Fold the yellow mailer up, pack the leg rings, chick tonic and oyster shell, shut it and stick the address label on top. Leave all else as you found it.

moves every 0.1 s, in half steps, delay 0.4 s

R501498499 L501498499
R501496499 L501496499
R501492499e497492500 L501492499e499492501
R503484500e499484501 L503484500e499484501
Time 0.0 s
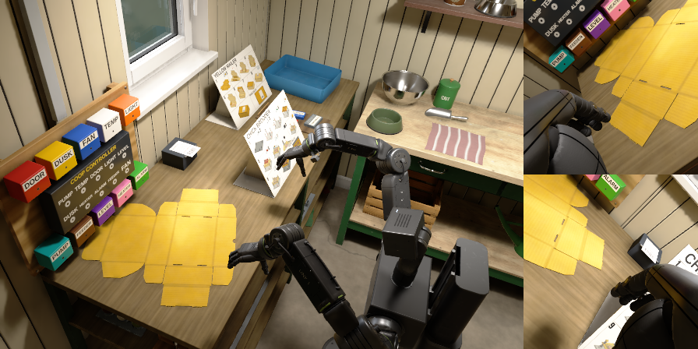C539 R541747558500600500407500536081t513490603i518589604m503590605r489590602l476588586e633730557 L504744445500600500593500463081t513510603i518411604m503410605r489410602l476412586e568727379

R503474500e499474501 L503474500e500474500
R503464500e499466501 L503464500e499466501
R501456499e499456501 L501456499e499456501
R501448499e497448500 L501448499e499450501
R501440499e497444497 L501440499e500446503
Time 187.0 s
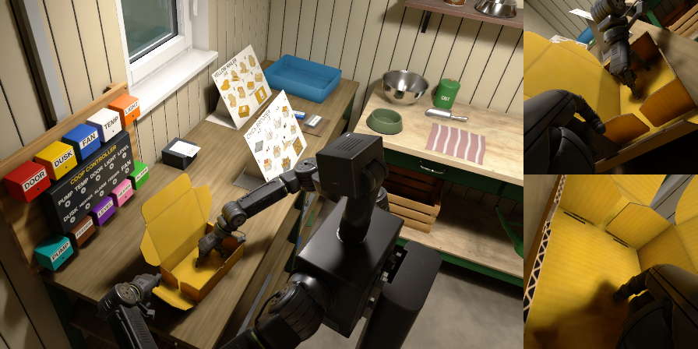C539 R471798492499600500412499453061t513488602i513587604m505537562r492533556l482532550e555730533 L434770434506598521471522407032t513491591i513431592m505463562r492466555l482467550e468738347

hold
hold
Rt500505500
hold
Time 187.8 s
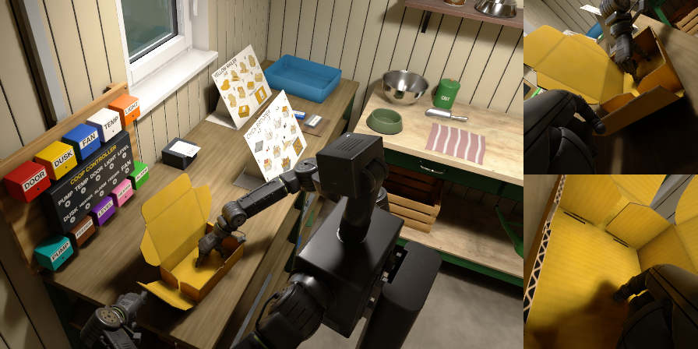C539 R471798492499600500412499453061t512488602i513587604m505537562r492533556l482532550e555730533 L428769420506597523476524406032t513491591i513431592m505463562r492466555l482467550e471734339

hold
Rt500505501
Rt501506502 Lt501498502i503504503m500505501r500504502l502502502
Lt504485502i505506504m500501505r500500506l501500506
Lt504473500m499497509r499498508l500499507
Lt502473498i502499503m499496509r499498509l498499508
Lt501475496i501496503m499495509r499497509l498498507
Rt501506501 Li500495503m500494509r499496509l499497507
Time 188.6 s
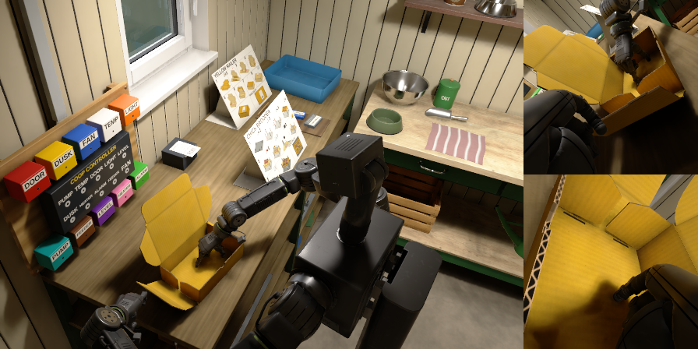C539 R471798492499600500412499453061t513489602i513587604m505537562r492533556l482532550e555730533 L428769420506597523476524406029t513490592i514432593m505466563r492468557l483468551e471734339

Li500495502m500494509r499495509l499496507
Lt500497501i500495502m500493508r500494508l500495507
Lt499500504i500495502m500492508r500493508l500494507
Lt499502505i500496502m500491507r500492508l500494506
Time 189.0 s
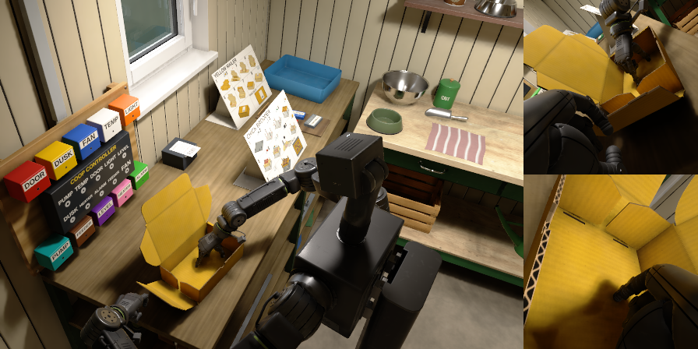C539 R471798492499600500412499453060t513489602i513586604m505537562r492533556l482532550e555730533 L428770420506597523476524406000t516459591i518432598m504461574r491465568l481467561e471734339

Lt499502505i501496501m500490507r500492507l499493506
Lt499503505i500495501m500489506r500491507l500492506
Lt499503504i500495501m500489506r500490506l500492505
Lt499504505i500496501m500488505r500489506l500491504
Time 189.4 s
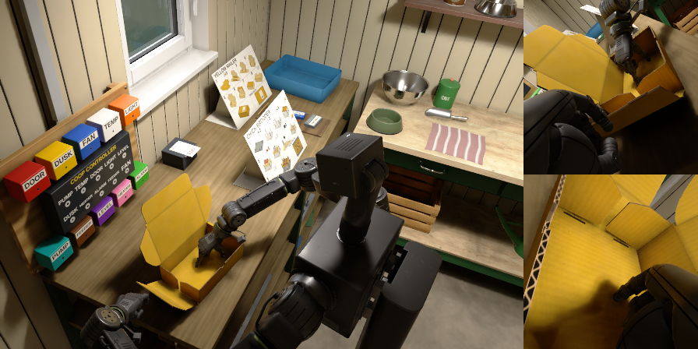C539 R471798492499600500412499453060t513489602i513587604m505537562r492533556l482532550e555730533 L428769420506597523476524406003t516454592i518426600m504452585r490458579l480461570e471734339

Lt498507506i500496501m500487504r500489505l499490504
Rt501505501 Li501496500m500487503r499488504l499490503
Li500495500m500488502r499487503l499492503
Li500495500m500490502r499489502l499494502
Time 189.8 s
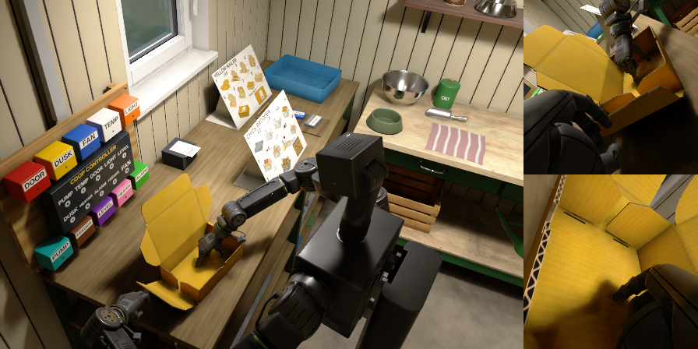C539 R471798492499600500412499453060t513489602i513587604m505537562r492533556l482532550e555730533 L428769420506597523476524406016t515458598i518420602m504439593r490447587l480451577e471734339

Li500496500m500493502r500492502l500496502
Li500496500m500495502r500495502l500497502
Li500496500m500495502r500496502l500497502
Li500496499m500495502r500496502l500497502
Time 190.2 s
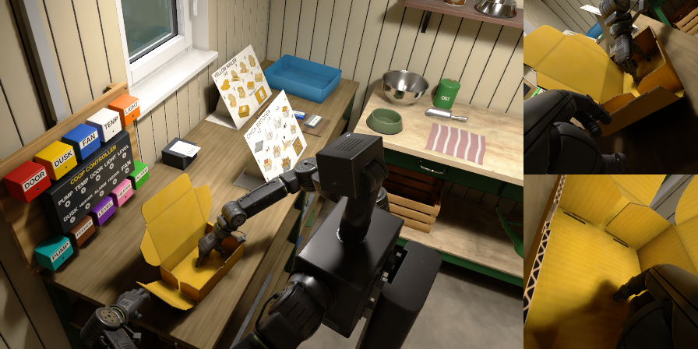C539 R471798492499600500412499453060t513489602i513587604m505537562r492533556l482532550e555730533 L428769420506597523476524406033t513464604i518415602m504423598r489431593l479440581e471734339

Li500495499m500495502r500496502l500496502
Li500495498m500495501r500496502l500496502
Li500495499m500495501r500496502l499496501
Li501495498m500495501r500496501l499496501
